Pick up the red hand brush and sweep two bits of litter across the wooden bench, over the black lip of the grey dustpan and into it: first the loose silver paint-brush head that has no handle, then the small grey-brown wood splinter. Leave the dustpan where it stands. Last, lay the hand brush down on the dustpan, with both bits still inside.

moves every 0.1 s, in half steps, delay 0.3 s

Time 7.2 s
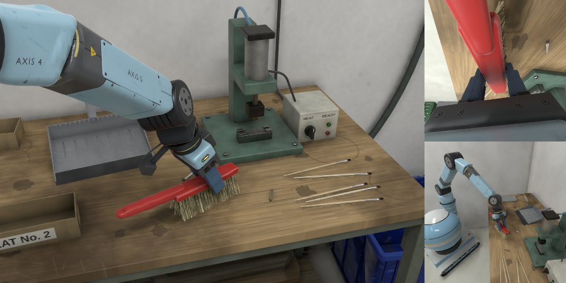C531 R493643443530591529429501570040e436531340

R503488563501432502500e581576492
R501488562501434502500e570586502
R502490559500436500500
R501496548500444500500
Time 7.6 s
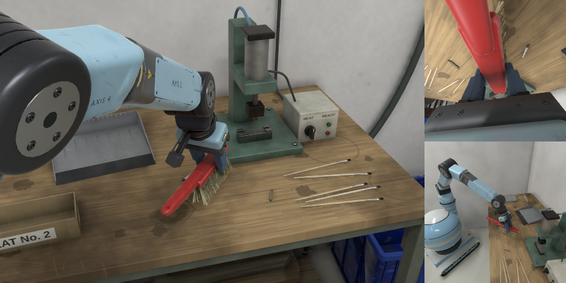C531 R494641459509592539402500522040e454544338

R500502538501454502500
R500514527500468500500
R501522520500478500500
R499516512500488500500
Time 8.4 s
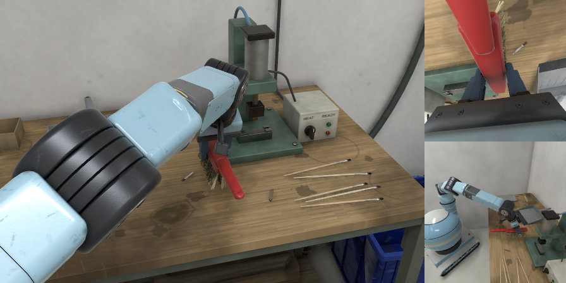C531 R494644470490592539403500476040e462570345

R494522478
R493530477
R486530480
R470518483
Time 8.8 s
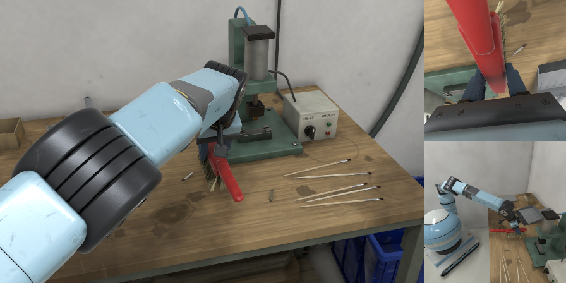C531 R493648468491592539403500477040e464568343

R452504483497504499500
R439498485497516499500
R434496487500528500500
R436496486500542500500e446426504
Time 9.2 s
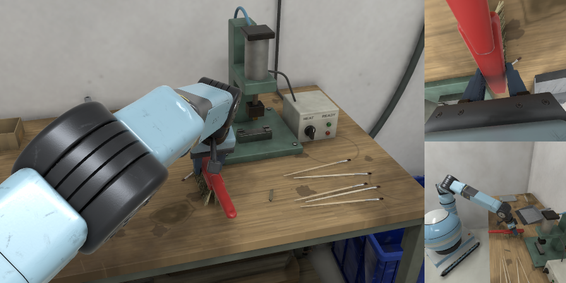C531 R486652464492592539402500479040e464563340

R436496486498552501500
R435496489498558501500
R437496493497560499500
R438494496499560498500
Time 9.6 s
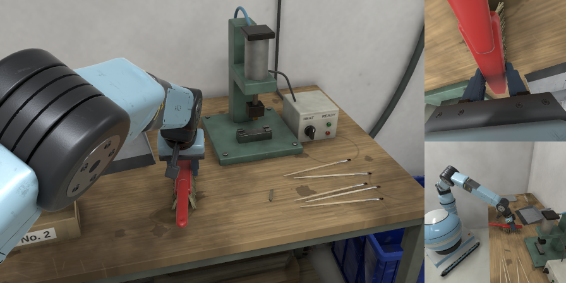C531 R474652462502592540400500507040e453548341

R443494501500562500500
R445494506500562500500
R448496512498562501500
R451498517497562499500
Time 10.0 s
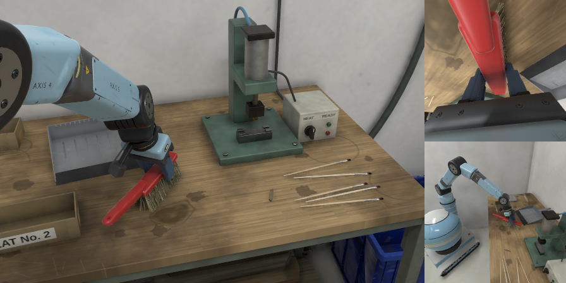C531 R461652461519592535413500549040e428537350

R455498522499560498500
R458498524499558498500e429540541
R466498527500552500500e447546539
R471500536501538497500e457552536
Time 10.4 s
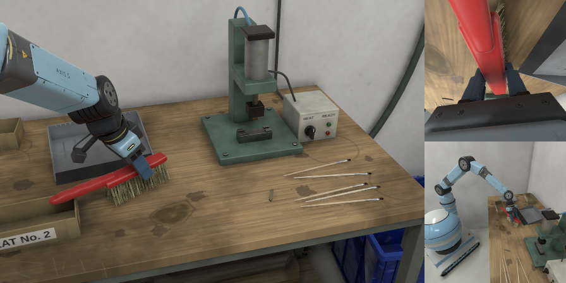C531 R451652465533592523443500582040e405540360

R471498545502524495500
R474496552502512495500
R478496560
R479494563
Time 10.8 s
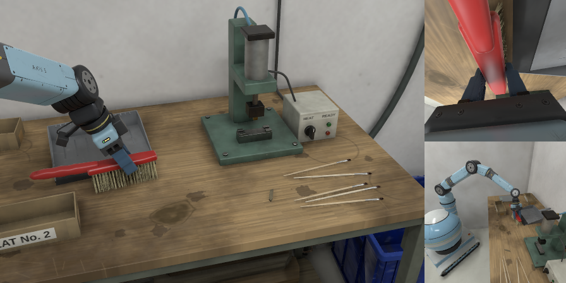C531 R444652472540591512469500595040e396550368

R477492562503496501500
R472498562505492502500
R471502560508490503500
R469504561511488504500
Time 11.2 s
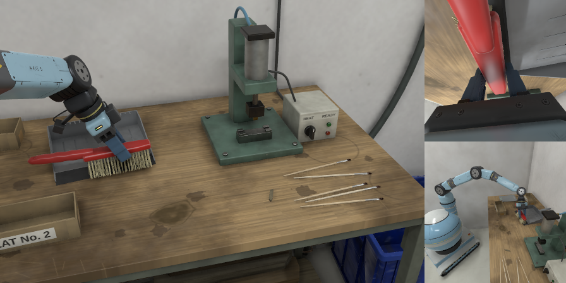C531 R439651485541590512470500595040e394564374

R472504558511488504500
R481496543507490501500
R488490526
R498468505495496498500
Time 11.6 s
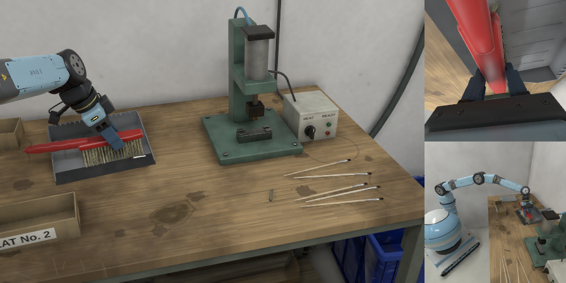C531 R433651497538590521463494593040e394576378

R510448489487496495500
R524442482489494496500
R534454479495492498500
R551470473500488500500
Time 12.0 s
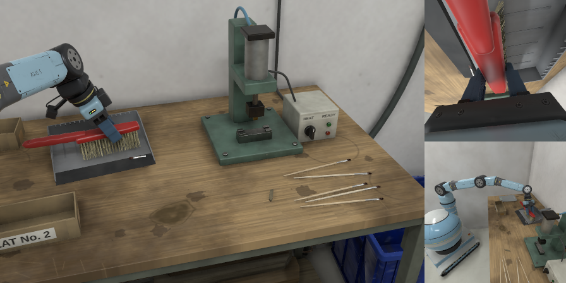C531 R433644499539590518459499591040e394581379

R567488468501484502500
R588494458499480503500
R601496452498476501500
R610494447498474501500e579436457
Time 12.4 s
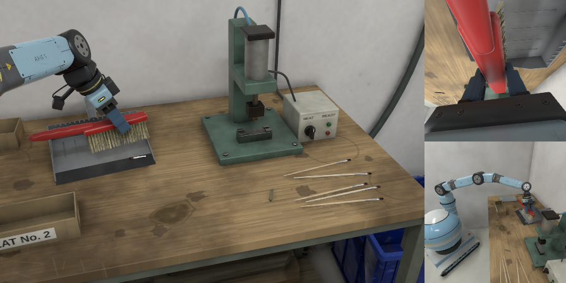C531 R442640494538590521452500588040e399568375

R609496445499472503500
R611496445499472503500
R607496446499472503500
R610498447498474501500
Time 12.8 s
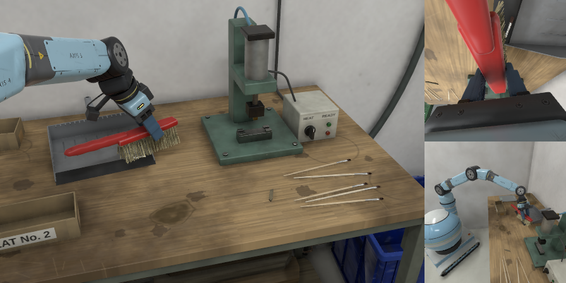C531 R465640484533591527436500577040e415555366

R610498447500474500500
R607500446500472500500
R609500445499472503500
R609502445499474503500e597518447
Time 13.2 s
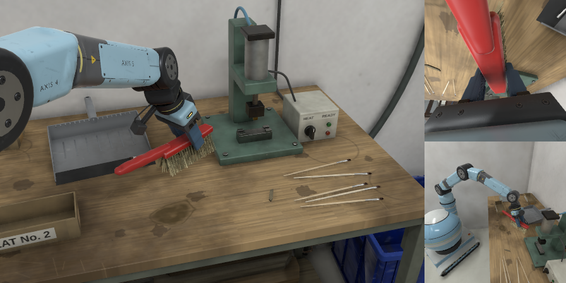C531 R487640473526591532422500563040e432550357

R609506445498474501500
R607508446498472501500
R606508447498472501500
R602508449500476500500
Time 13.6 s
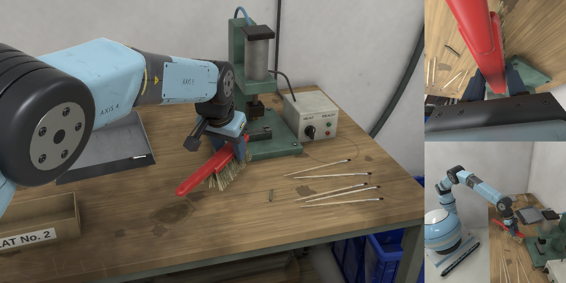C531 R513642460518591536410500543040e452553346

R589506455500478500500
R568504465500482500500
R544502477500488500500
R521498488
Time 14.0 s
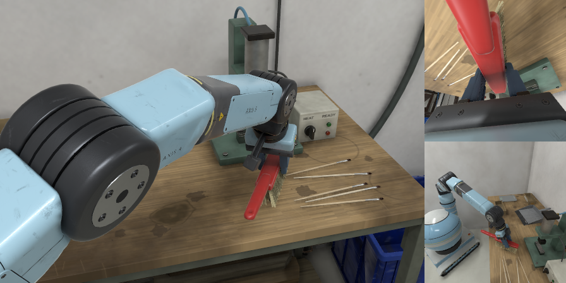C531 R533644450511592538404500527040e466562338

hold
R500496500
hold
R498496501
